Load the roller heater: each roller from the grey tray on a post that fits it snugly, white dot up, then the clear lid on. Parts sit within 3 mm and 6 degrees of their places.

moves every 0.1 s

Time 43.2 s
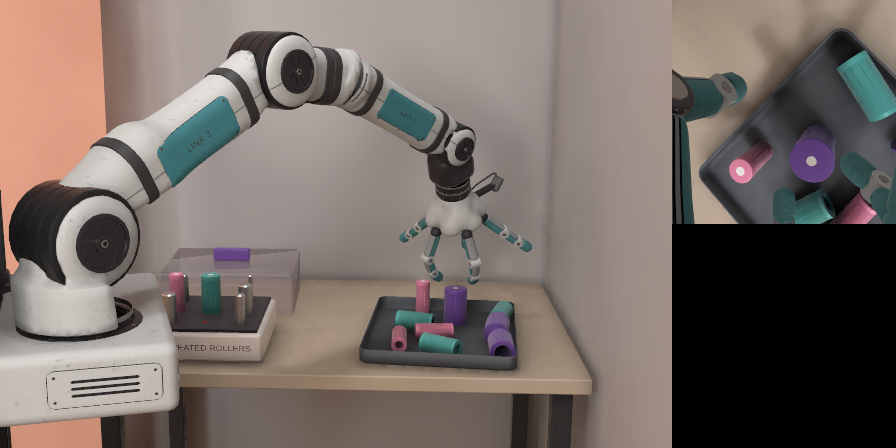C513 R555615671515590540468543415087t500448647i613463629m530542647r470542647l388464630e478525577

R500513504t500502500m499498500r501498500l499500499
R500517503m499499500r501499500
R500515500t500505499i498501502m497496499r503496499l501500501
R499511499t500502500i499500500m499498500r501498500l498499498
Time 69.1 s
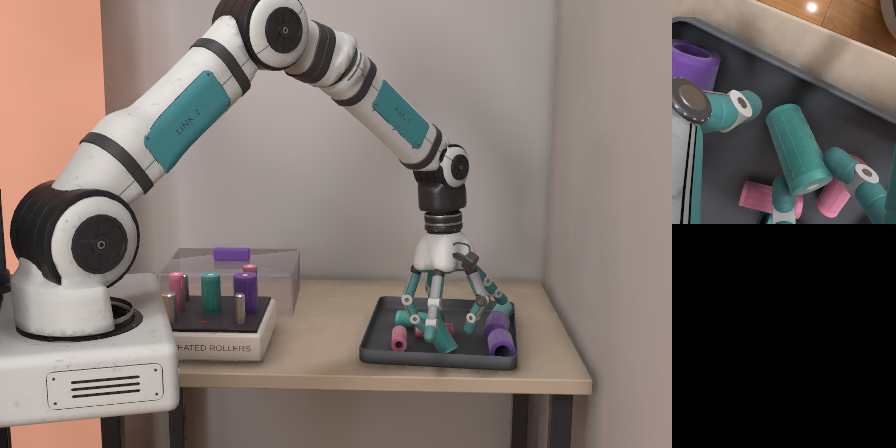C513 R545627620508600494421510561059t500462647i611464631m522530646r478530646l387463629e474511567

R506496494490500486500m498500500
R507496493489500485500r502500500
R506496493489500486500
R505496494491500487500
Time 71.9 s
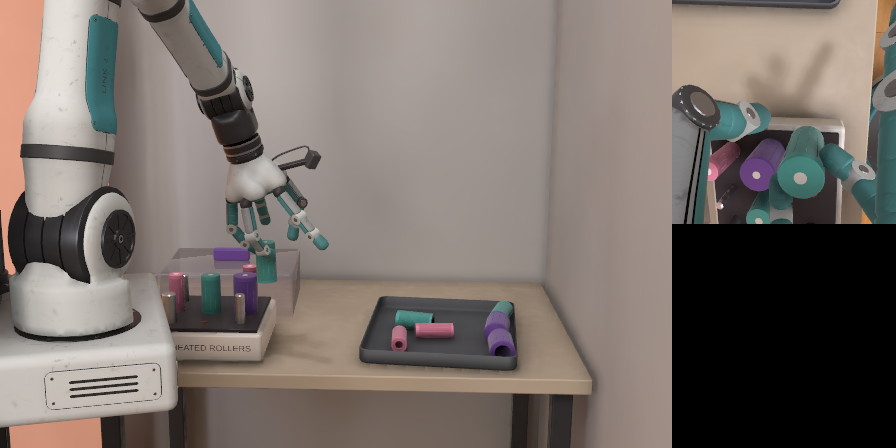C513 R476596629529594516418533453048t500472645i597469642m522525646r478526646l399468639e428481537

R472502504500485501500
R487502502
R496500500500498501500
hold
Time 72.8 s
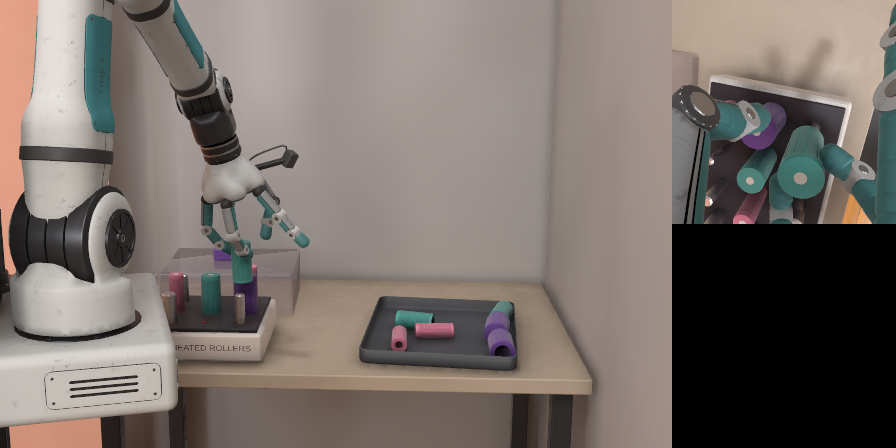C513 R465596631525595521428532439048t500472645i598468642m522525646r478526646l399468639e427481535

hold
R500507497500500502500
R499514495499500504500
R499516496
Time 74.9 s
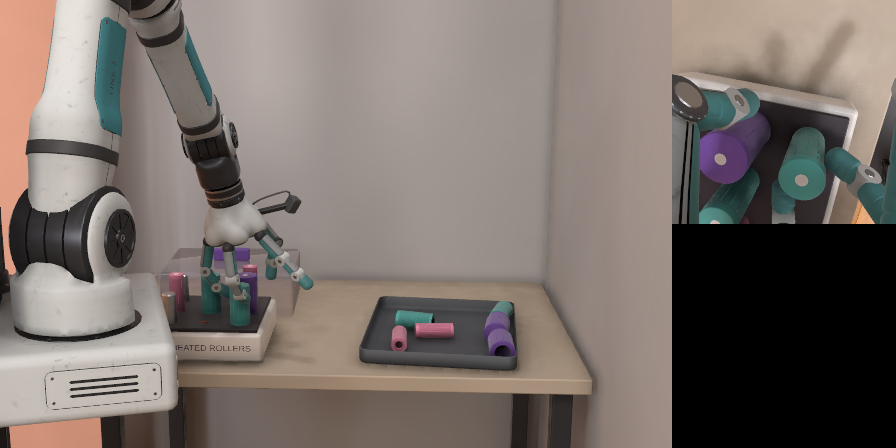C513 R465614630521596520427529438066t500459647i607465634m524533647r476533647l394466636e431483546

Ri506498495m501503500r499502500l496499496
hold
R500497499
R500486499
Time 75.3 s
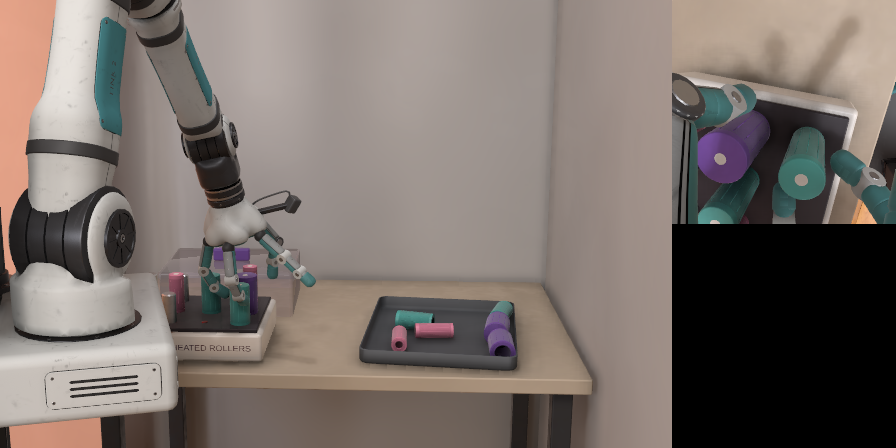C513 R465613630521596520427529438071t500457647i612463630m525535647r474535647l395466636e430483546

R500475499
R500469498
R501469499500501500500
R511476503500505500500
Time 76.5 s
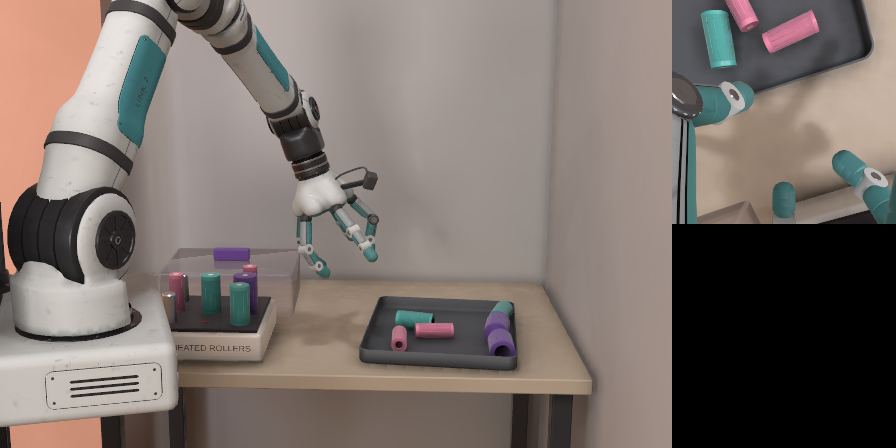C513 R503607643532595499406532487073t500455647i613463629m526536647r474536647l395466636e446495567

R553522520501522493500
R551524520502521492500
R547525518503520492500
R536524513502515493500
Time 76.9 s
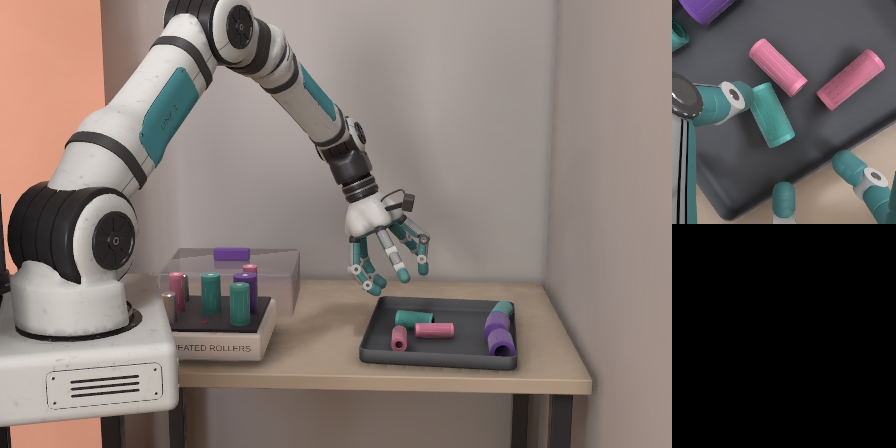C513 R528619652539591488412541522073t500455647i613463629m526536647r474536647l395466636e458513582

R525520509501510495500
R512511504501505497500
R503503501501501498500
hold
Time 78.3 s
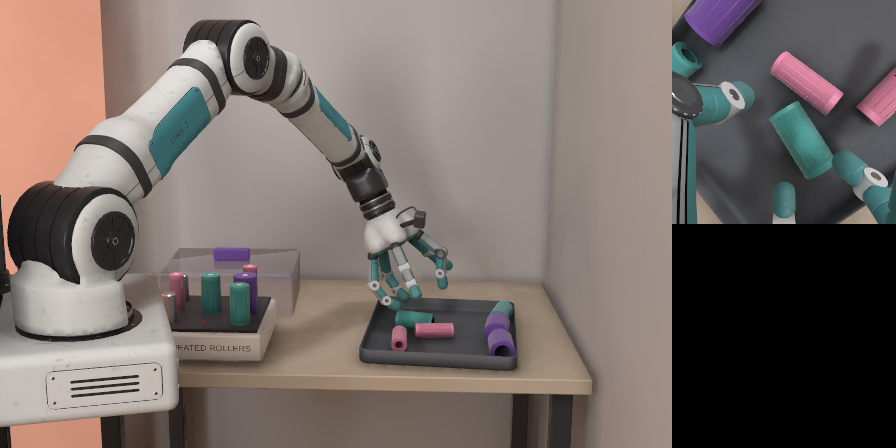C513 R535626655543589485416545531073t500455647i613463629m526536647r474536647l395466636e462521587

R500517499
R500515499t500502500m499499500r501499500l492497493
R499512499t500503499i498501501m499498499r502498499l493498494
R499507499t500501500i500500499m499499500r501499500l493498494
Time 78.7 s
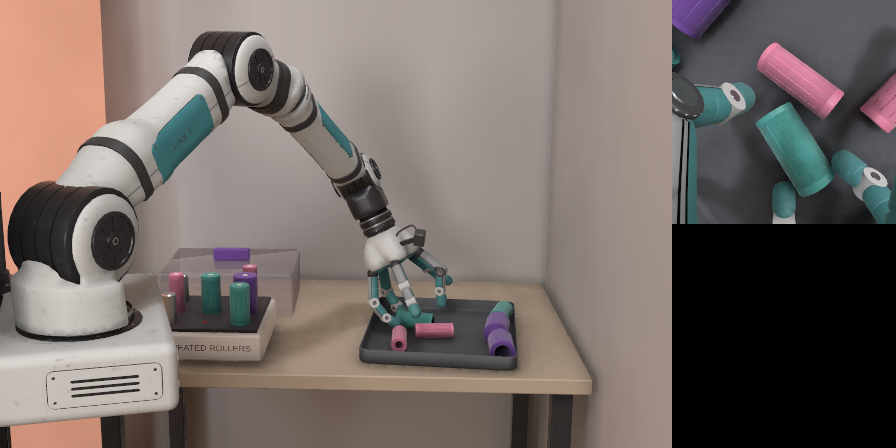C513 R535633655543589485416545531071t500457647i612463630m526536646r474535647l390464632e463525589

R500503499i501500499
hold
R499499499i501500500
Rt500502500m499499500r501499500
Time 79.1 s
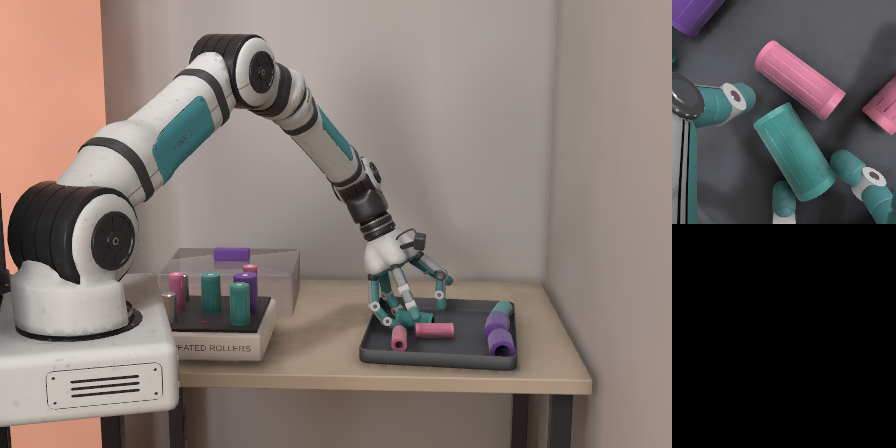C513 R535634655543589485416545531071t500456647i613463628m525535647r475535647l387464629e463526589

Rt500506500m497496500r503496500
Rr503496500
Rm497496500r503496500
Rt500503499i499500501m499498499l501500501
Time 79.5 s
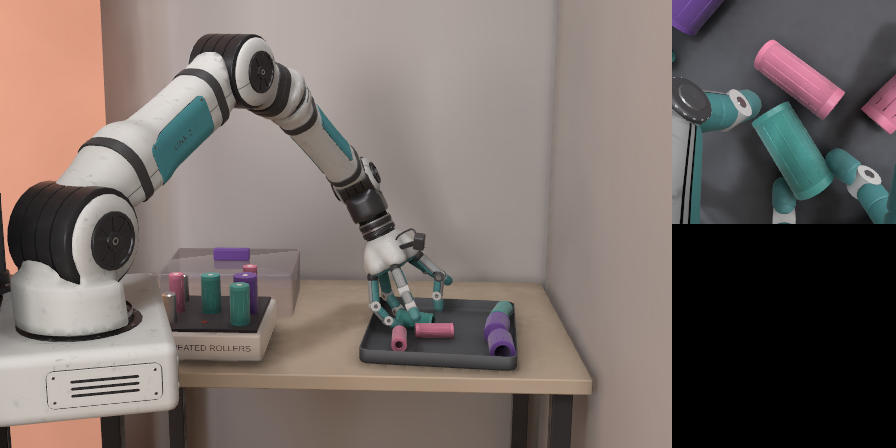C513 R535634655543589485416545531061t500462647i613463629m523532647r477532647l387464629e463526589

Ri498501502l502500502
Rt500501500i500500499m499499500l500500499
Rt500499501i501500499m499499501l499500499
hold
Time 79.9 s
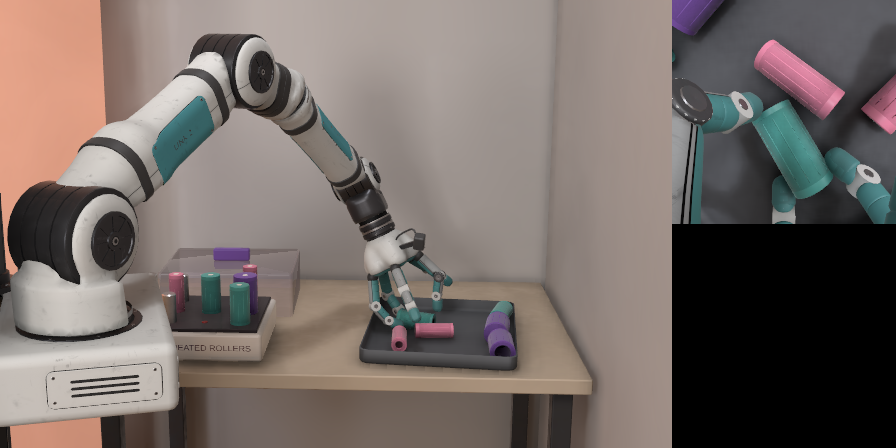C513 R535634655543589485416545531059t500463647i612464630m523531647r478530647l388464630e463526589

Rt500499500m498498500
hold
R500498499
R500494498
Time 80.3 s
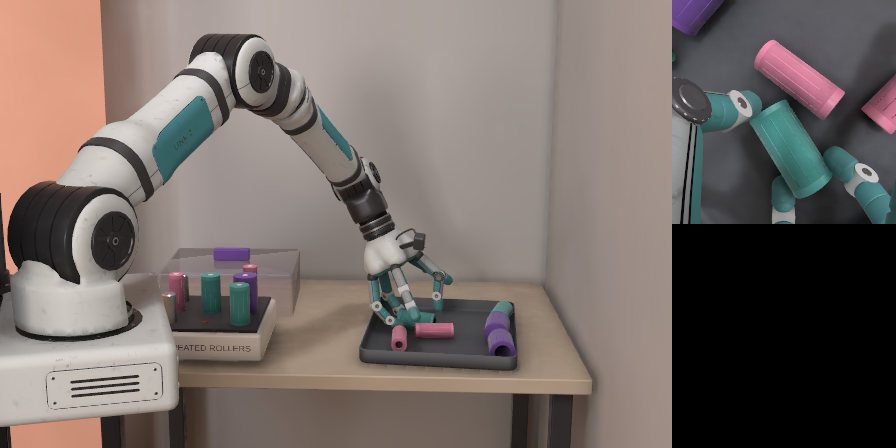C513 R535634655543589485416545531059t500462647i613463629m522530647r477530647l387463629e463526589

R499490498
R499487498
R499485499r502499499
R499484499m498500499
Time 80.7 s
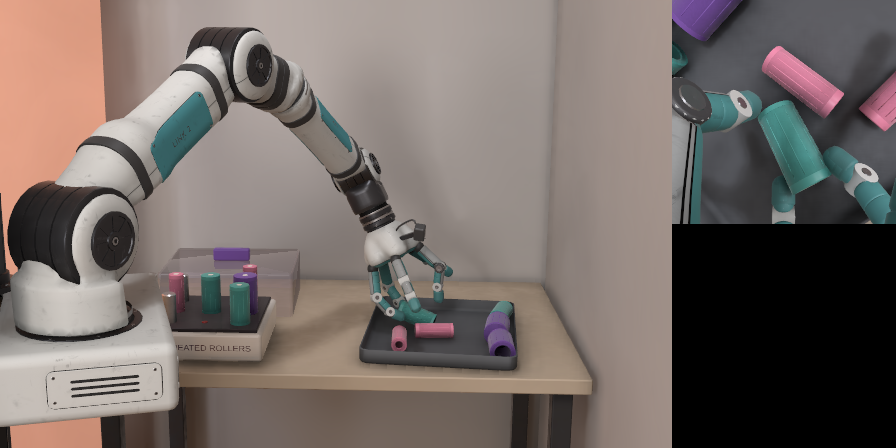C513 R535629655543589485416545531059t500462647i613463629m522530647r477530647l387463629e463523588

R499486499500500501500
R501492498502500507500
R504497498505500514500r502500500
R505500497507500518500
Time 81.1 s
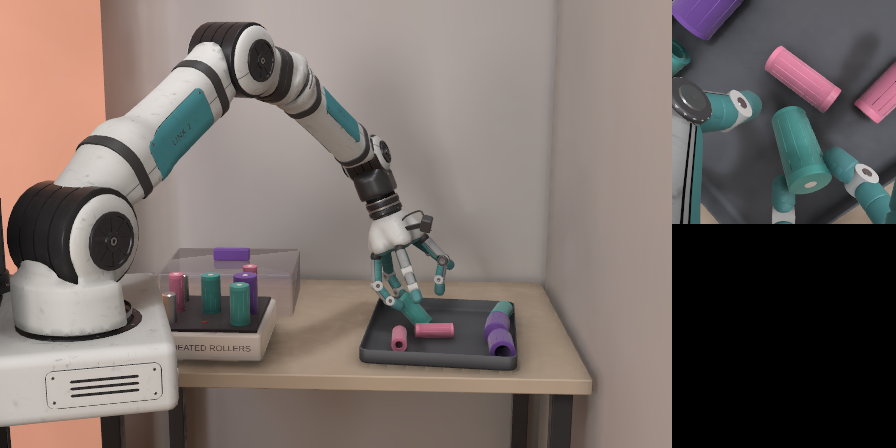C513 R536626655533594488412535532059t500462647i613464629m522530646r478530646l387464629e465522585

R503501497507500519500
R503501498506500518500
R503501498505500515500
R505500496502500504500m497500500
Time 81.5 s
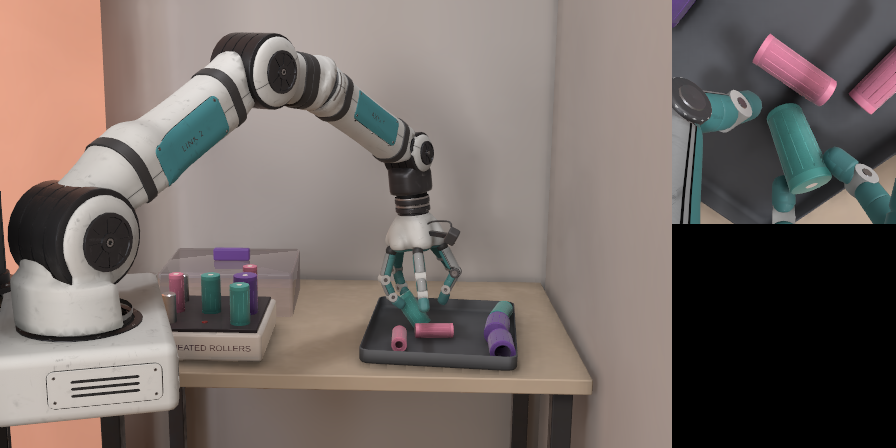C513 R537627654508600497406508534059t500462647i613464629m522530646r478530647l387464629e472526583

R507498495497500491500
R507496495494500484500
R508496496494500483500
R508495496495500483500r503500500
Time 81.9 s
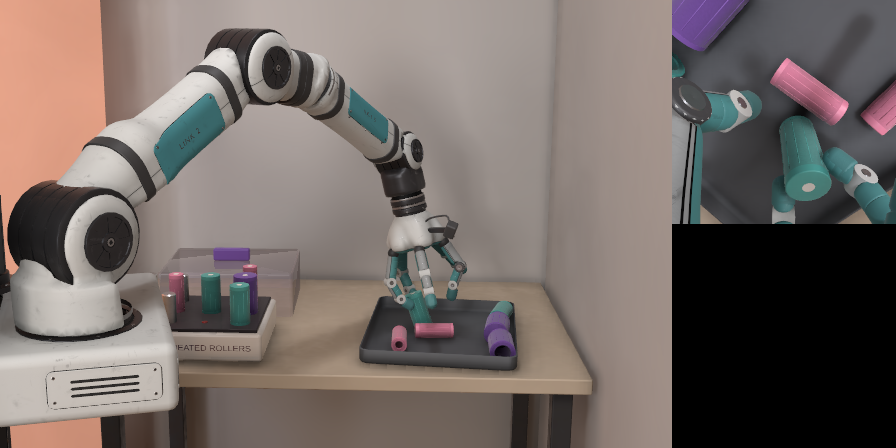C513 R541626653525596490409527533059t500462647i613464629m522530647r478530647l387464629e469524584

R507496496495500484500m498500500
R504497498496500489500
hold
hold
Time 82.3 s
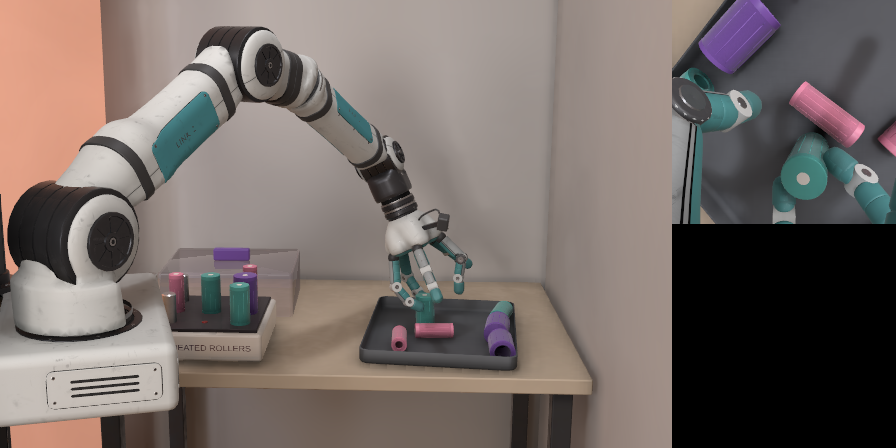C513 R543625652540590485415543531059t500462647i613464629m522530647r478531647l387464629e467523585

Rr503499499
hold
Rt500503500m499499500r501499500
R499498499t500505500
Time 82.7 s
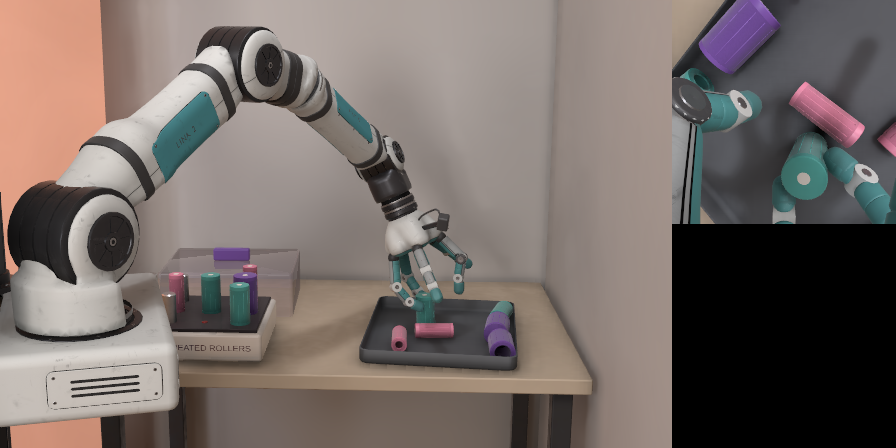C513 R543625652540590485415543531059t500463647i613464629m522530647r478530647l387464629e466523585

R499497499t500505500m499499500
Rt500501500
R497494500501498500500t500502499i497501502m497496499r503496499l503501502
R490486503501495500500t500503498i494502505m496495498r504495498l506502505
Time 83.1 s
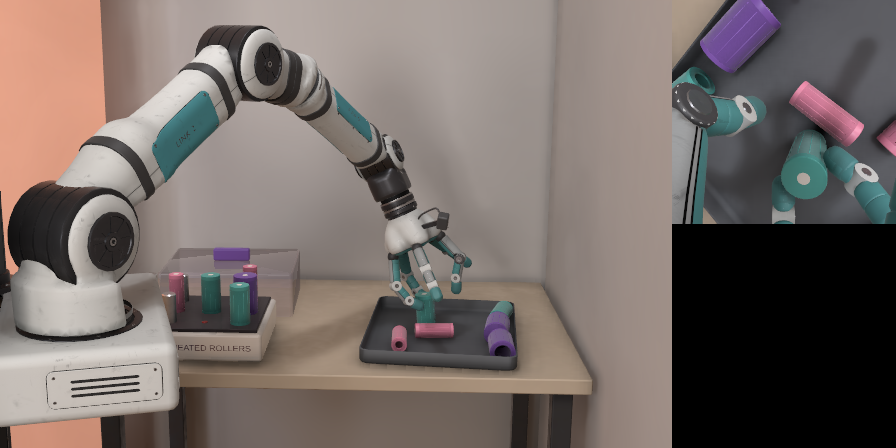C513 R543624652540591486415542530055t500467646i613464629m522530647r478530647l388464629e466522585

R480478509501491501500i494502505l506502505
R466474517501485501500t500504499i494502505m495496498r505496498l506502505
R456474522501481502500i494502505l506502505
R450477522501479502500i494502505r504498499l506502505
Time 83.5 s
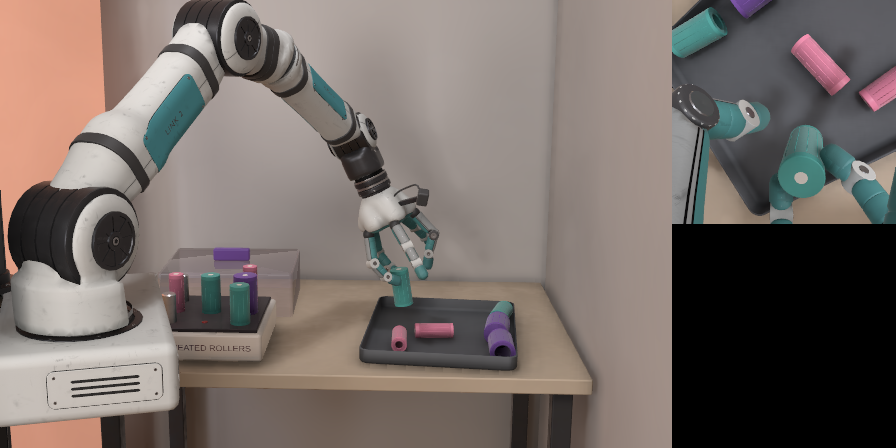C513 R530614660541591496409541512048t500472645i605466635m522526646r478526646l395466635e458513582

R448479519501479501500i494502504l506502504
R446481517500479501500i493502504l507502504
R445482514500479502500i494502504l506502504
R443483510500479502500i494502504l506502503
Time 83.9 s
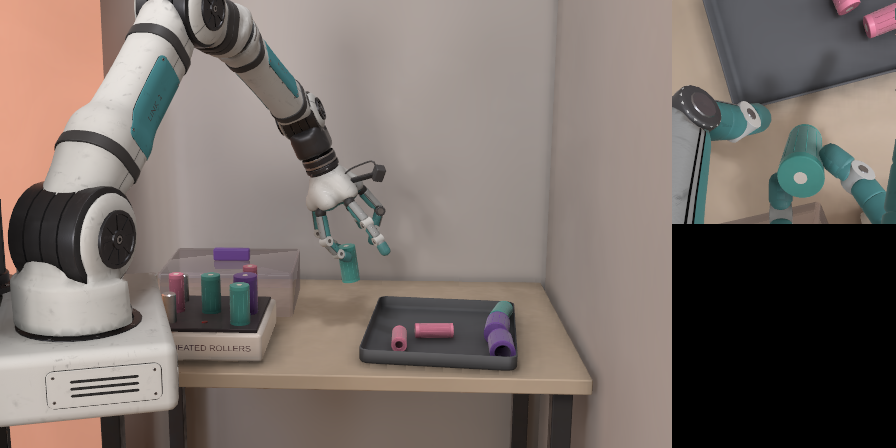C513 R509607668539592507409540486047t500472645i598468640m521525646r478526646l402468640e447503578

R443484506500479501500
R442485502500480500500
R442486498500480500500l501500501
R442487495500480501500
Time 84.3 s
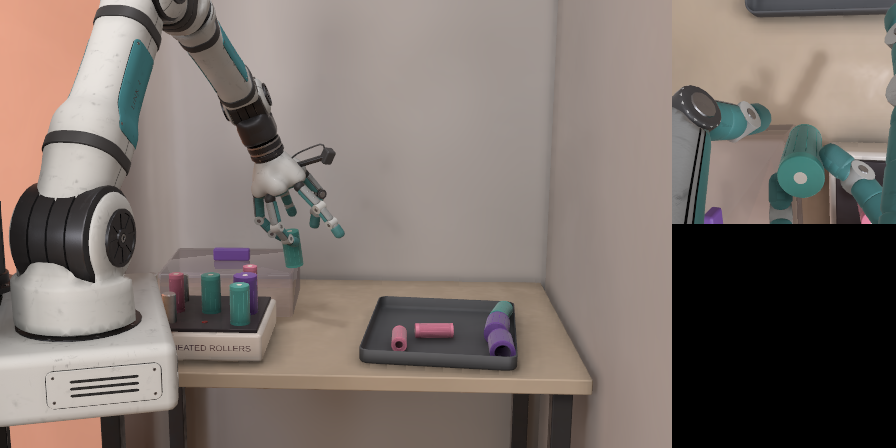C513 R481600671534592520420539455047t500472645i594470643m521525646r478526646l406470643e436495570

R442488492500480501500
R442489489500480500500
R443489486500480500500
R444491484500480500500
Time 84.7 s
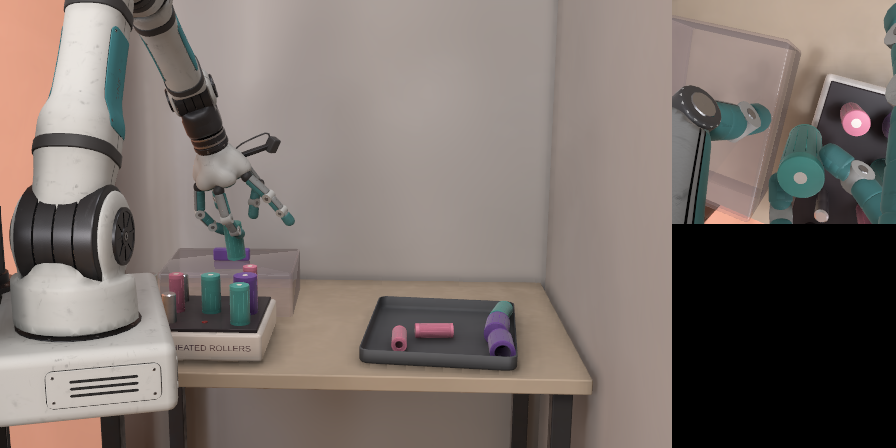C513 R455596667527592529437540433047t500472645i594470643m521525646r478526646l407470643e428488560

R450494484500482500500
R461500487499486500500
R475503491498490500500
R489502495
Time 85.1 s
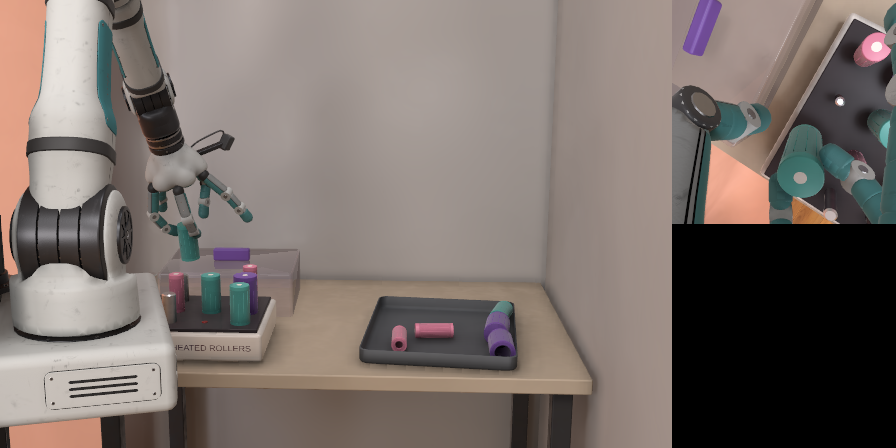C513 R437595662520592534454539420047t500472645i594470643m521525646r478526646l407470643e424485553

R498500498500499501500
R500499499
hold
hold
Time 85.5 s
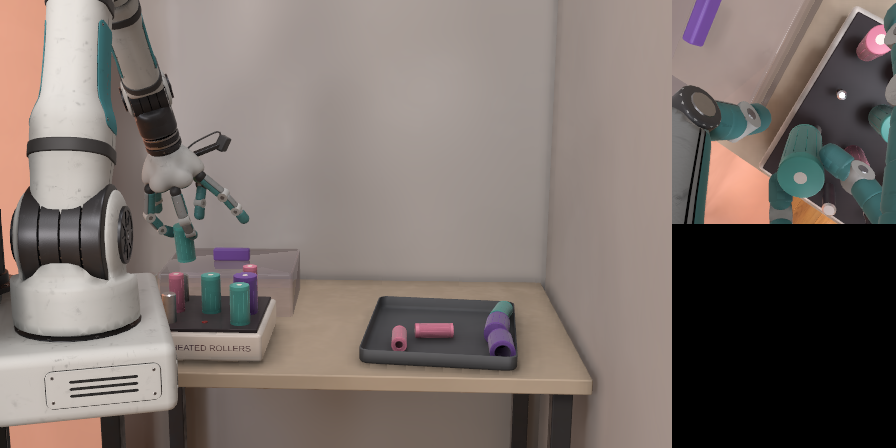C513 R436595662519592534455539420047t500472645i594470643m521525646r478526646l407470643e424485553

R501509500493500504500
R501518501487500507500
R501520501491500505500
R500516499497500502500
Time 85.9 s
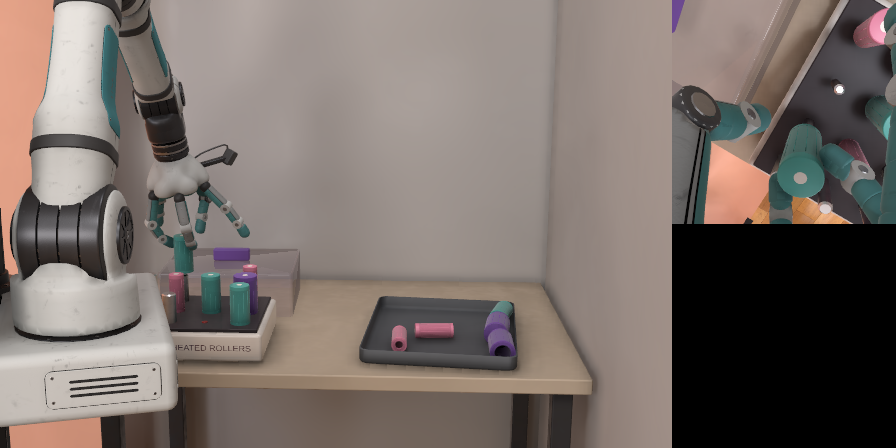C513 R436602662513597522453526416047t500472645i594470643m521525646r478526646l407470643e425488560

R500516498
R500518498
R500518499
R500516499
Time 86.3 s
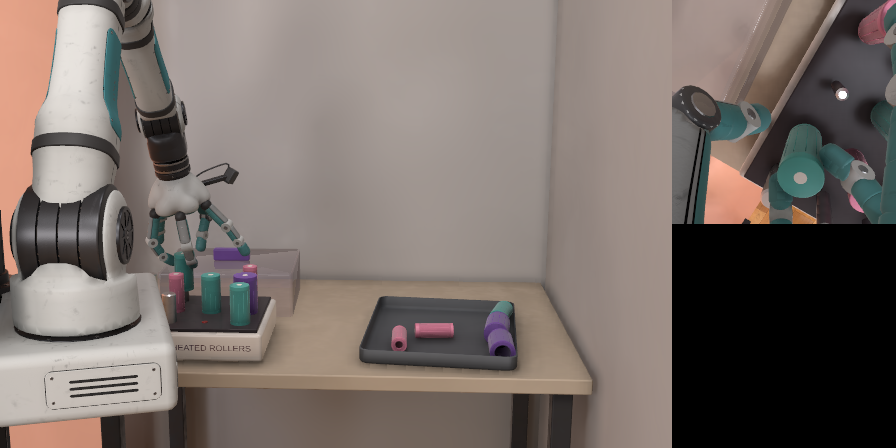C513 R436610662513597522453525416047t500472645i594470643m521525646r478526646l407470643e425490564

R500512499
R500508499
R500503499
Ri499500500
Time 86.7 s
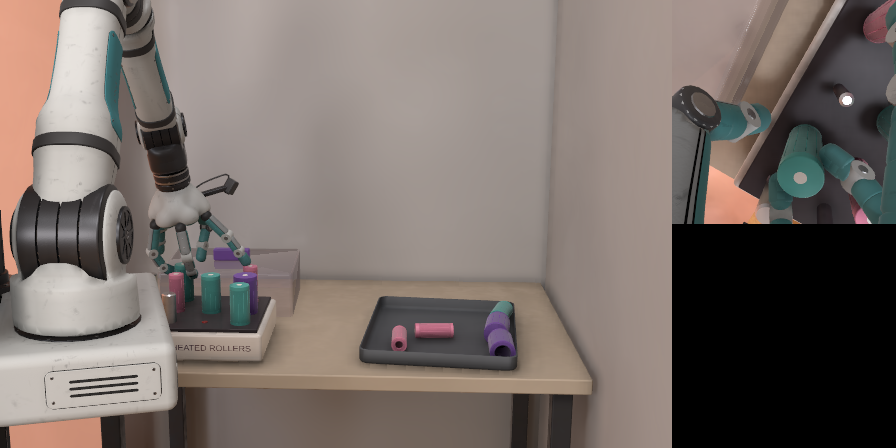C513 R436613662513597522453525416047t500472645i595469643m521525646r478526646l407470643e425491566

hold
R500500499
R500500499t500499500m496499499
Rt500496501i503499498m498501500r502501500l495498497
Rt500490501i508498495m501506500r499506500l487496492
Rt500486502i511497493m504509501r497509501l485495490
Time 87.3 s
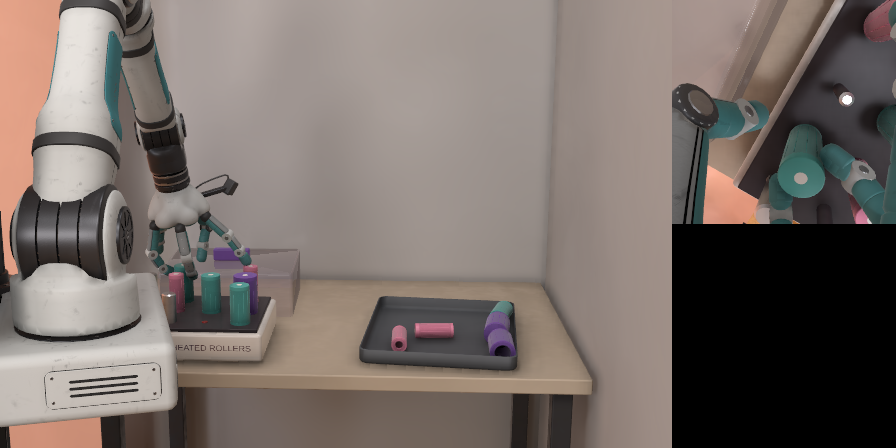C513 R436614662513597522453525416049t500470645i596468641m522526646r478526646l405469642e425491566

Ri513497491m504509500r497509500l488496491
Ri510497492l493498494
Ri508498493m501503500r499502500l496499496
hold
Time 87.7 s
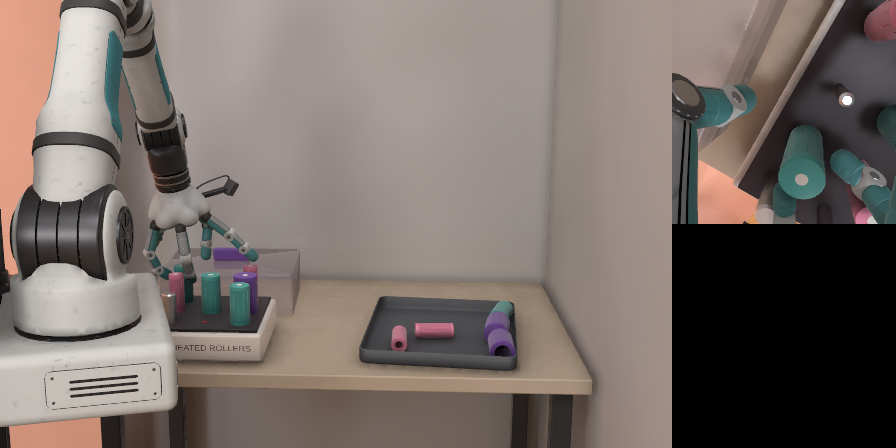C513 R436614662513597522453525416070t500457647i610464631m526535646r475535646l391465633e425491566

R500497499l496499496
R500486499l498499498
R501474499
R503469499502500499500
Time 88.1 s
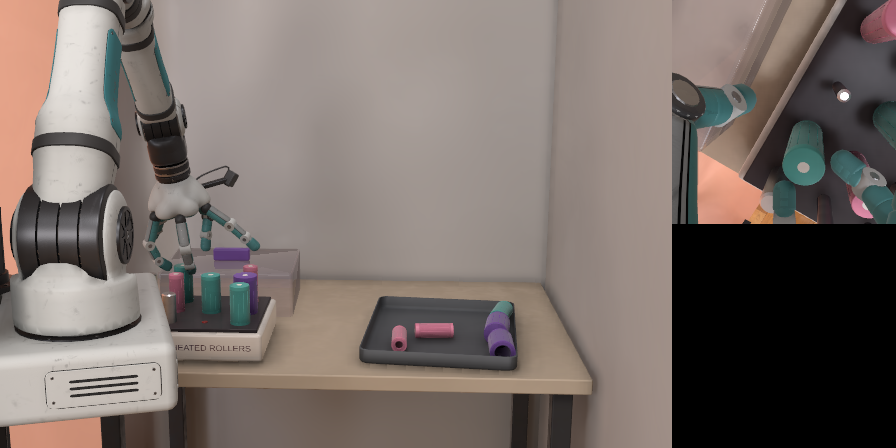C513 R436608662513597522453525416070t500457647i613464629m525536646r475535647l392465634e425490563

R507471501504499497500t500502500m499499500r501499500l495498495
R524481506508498490500t500501500m500499500r500499500
R541492510513497484500t500504499i499500502m498497500r502497500l496499496
R548501511514496485500t500502500i500499500m499498500r501498500l496499496
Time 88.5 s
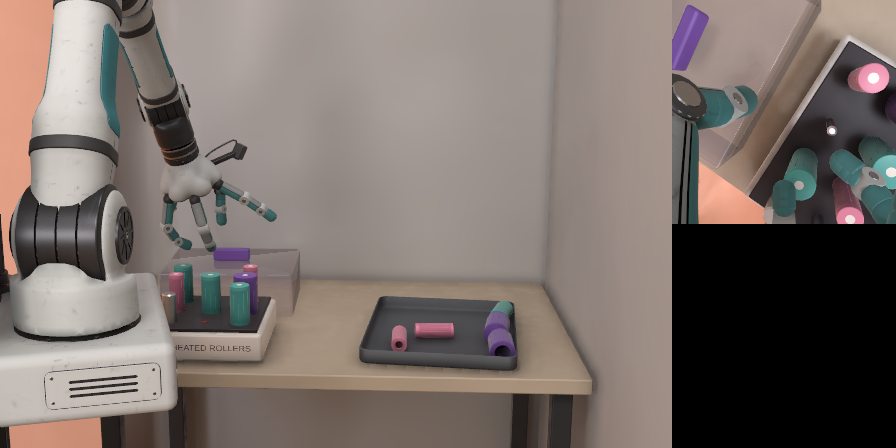C513 R447600665525591534460542418068t500459647i613464629m525534646r475534646l391464633e426487558

R549506509512496488500m500499500r500499500
R548509507511496490500t500505499i497501503m498497499r502497499l497499498
R545509504509495493500t500501500i500501500m500500501r500500501l496499496
R542509501507495496500m499499500r501499500
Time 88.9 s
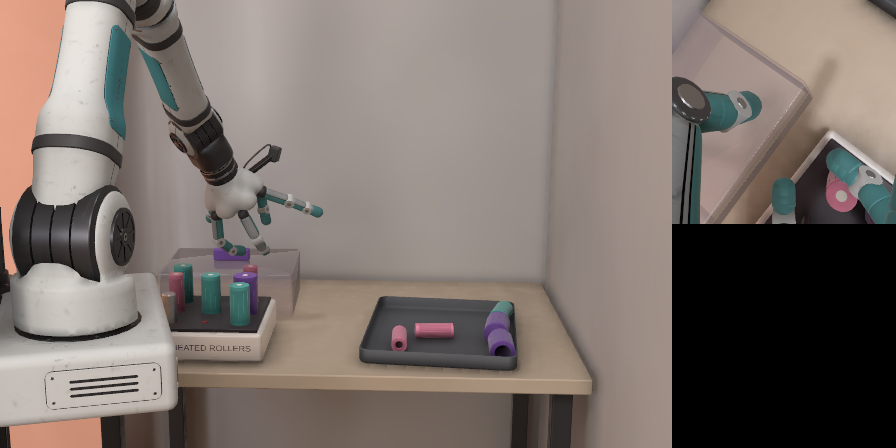C513 R468603669535580549473559424061t500463646i611464630m524532646r477532646l390464632e431488560

R537508499506496498500i501500499
R527506498504497499500t500499500i501499499
R520504497502497500500t500499500
R517503497502497500500
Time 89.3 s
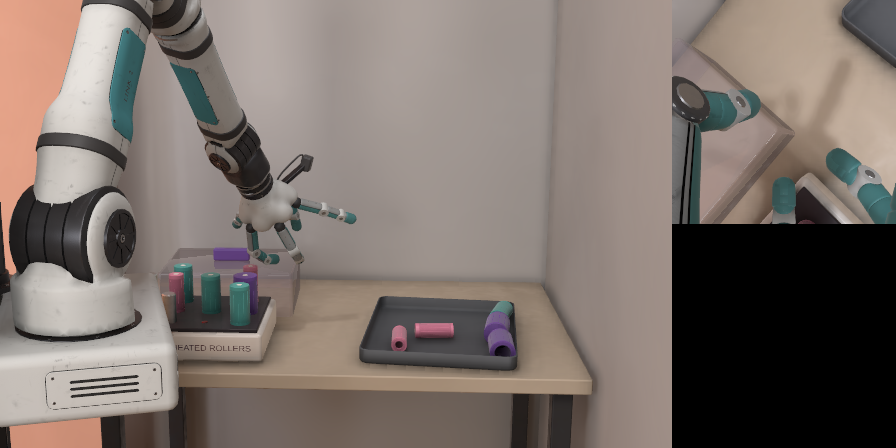C513 R480606668533576556478564426062t500461646i613463629m523532646r477532646l388464629e436490561

R518503497502498500500
R518503497501498500500
R518503497501498501500
R527507493501496502500
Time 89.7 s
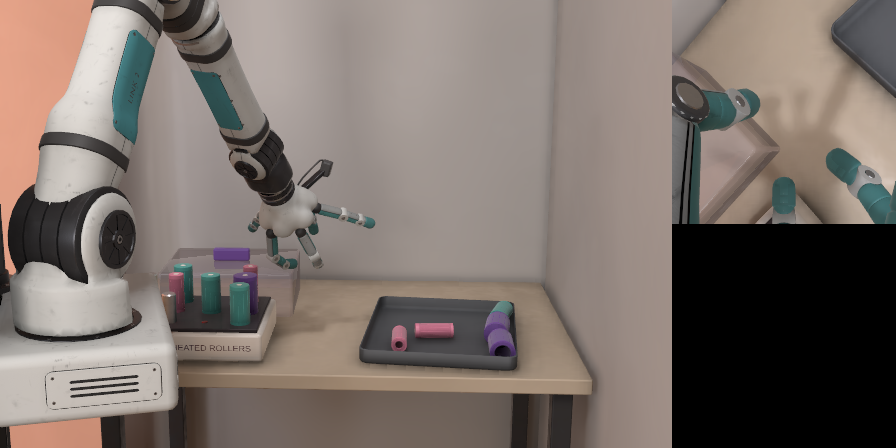C513 R488608667530575558480565427063t500461647i613463629m523532646r477532646l388464629e440491562

R543513486500493504500
R548515482498492506500
R540514481496493506500
R532512482494494504500
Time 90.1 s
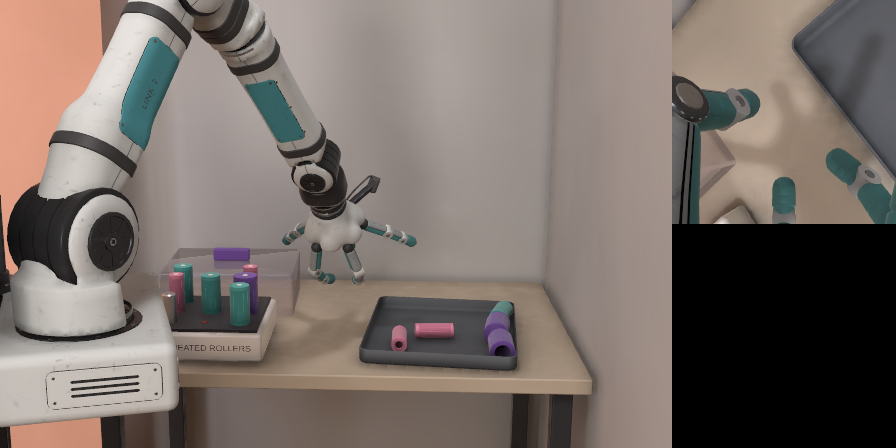C513 R506614661518579559483562423063t500461647i613463629m523532646r477532646l388464629e452495563

R529512482494494504500
R529514481491494504500
R531517478488493504500
R529518478486493503500
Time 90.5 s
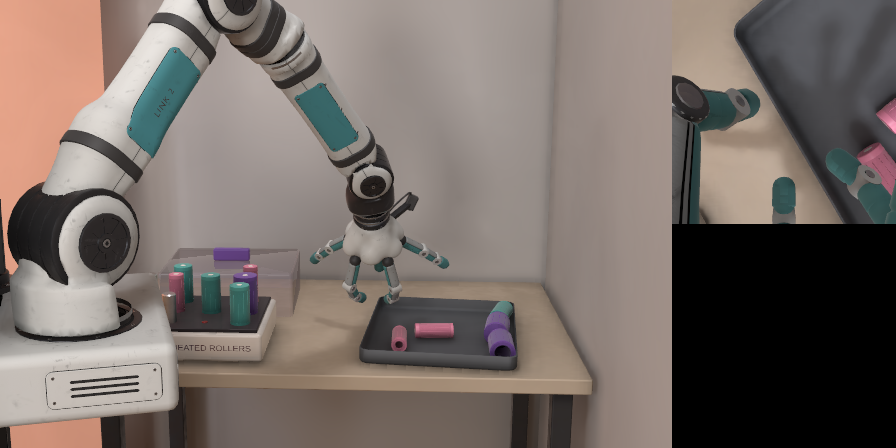C513 R519621652507587549487549414063t500461647i613463629m523532646r477532646l388464629e462501564

R524519480486494502500
R517517485488496501500
R508509492494498500500
hold
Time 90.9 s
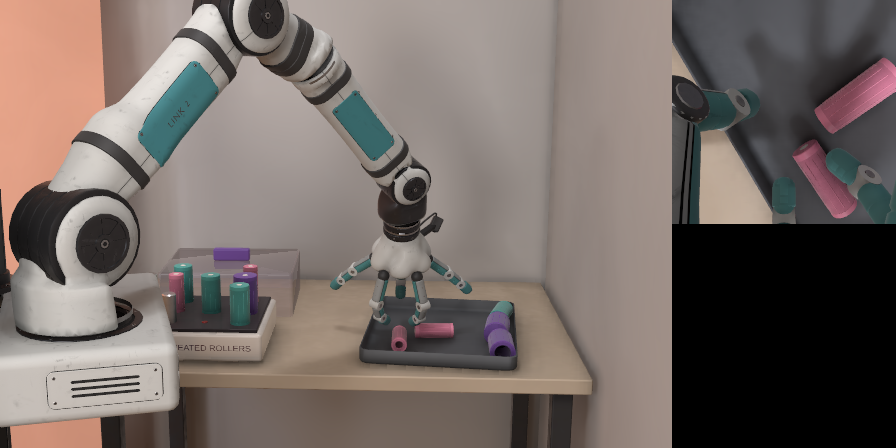C513 R527629646502594535492535407063t500461647i613463629m523532646r477532646l388464629e469507567

hold
hold
hold
R499504499500500499500
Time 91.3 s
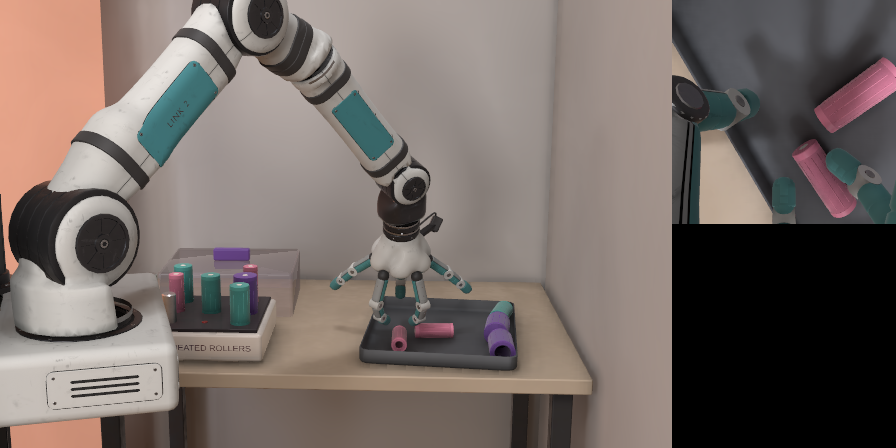C513 R527628646502594535492535407063t500461647i613463629m523532646r477532646l388464629e469507567

R499510498
R499512498
R499511499t500502500m499499500r501499500
R499510499
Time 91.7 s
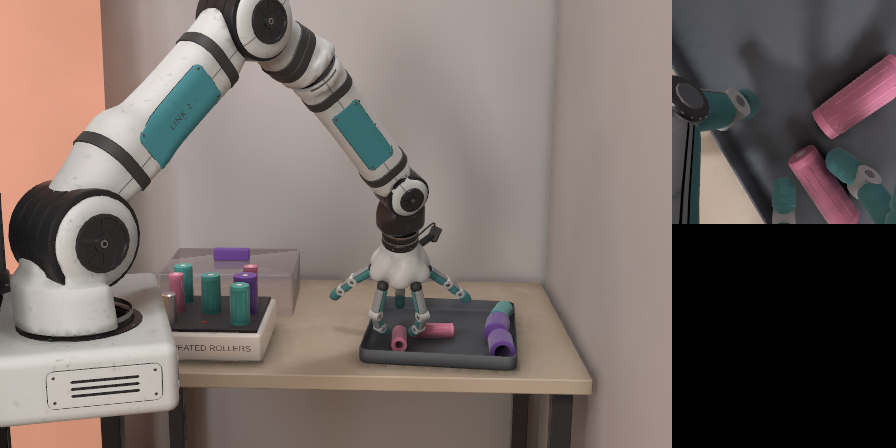C513 R527634646503594534492535407062t500461646i613463629m523532646r477531646l388464629e470509569

R500507499i497501503l503501503
R500503499i500501500m499499500l500499500
Rt500502500i499501501m499499500r501499500l501500501
Rt500500501i501500499l499499499
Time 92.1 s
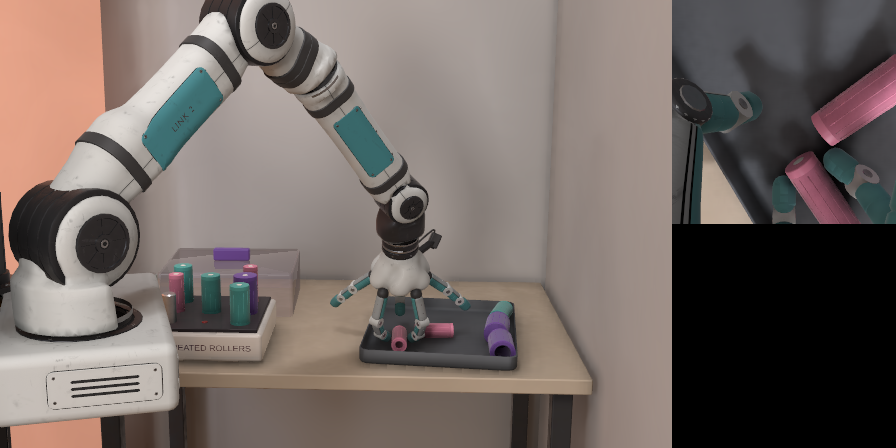C513 R527636646503594535492535407058t500464647i612464630m522530646r478530646l388463630e471510569

Rt500503500i501499499m499498500r502498500l499500499
Rt500505500m498497500r502496500
Rm498497500r502496500
Rm498497500r502497500
Rt500502499i499500501m499499500l501500501
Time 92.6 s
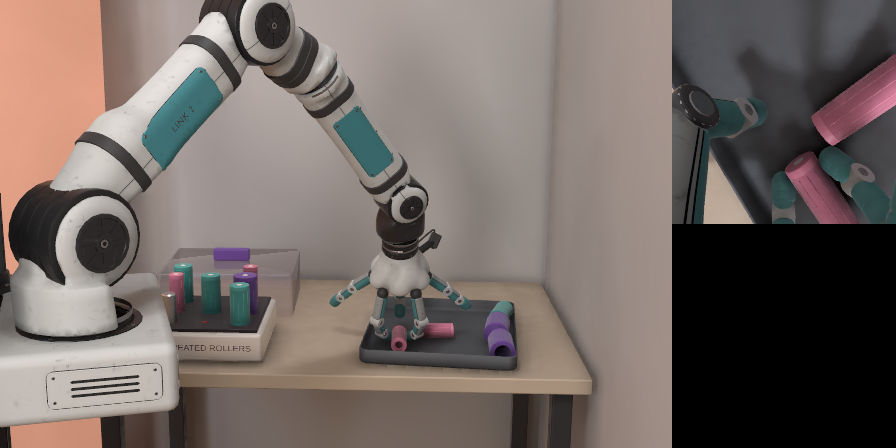C513 R527636646503594535492535407050t500468647i613463629m520528646r480526646l387463629e471510569

Rt500502499i497501503m499499500l503501503
Ri495502504l504501504
Rt500501500l505502504
Rt500501500i497501503
